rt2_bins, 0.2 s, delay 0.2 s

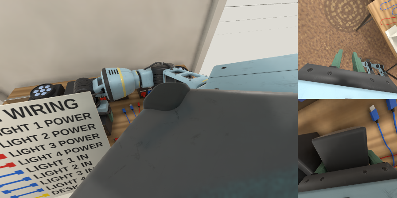R 509 -210 56, 0 -1 -100, -79 -61 0, 90. L 288 570 332, 35 0 -94, -1 -100 0, 30. Base. Head -58 48. Camera 139 -67 566, 36 -57 -74, -85 -53 0

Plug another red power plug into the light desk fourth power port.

0 127 128 152 128 128 128 46 128 128 128 128 128 128 185 128 128 128 128 128
